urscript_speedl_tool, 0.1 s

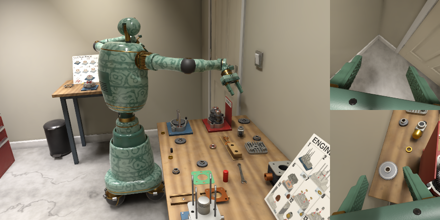R 415 515 1531, 33 72 -61, -88 0 -48, 62. L -202 385 2447, 57 72 40, 57 1 -82, 79. Base. Camera 691, -2 37 93, 100 6 0

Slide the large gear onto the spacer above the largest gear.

speedl(in_tool([-0.022, -0.008, 0.020, -0.03, 0.00, 0.07]), a=5) # right
rq_move(112) # right
speedl(in_tool([0.000, 0.000, 0.000, 0.00, 0.00, 0.00]), a=5) # left
rq_move(73) # left
set_base([0.000, 0.000, 0.00])
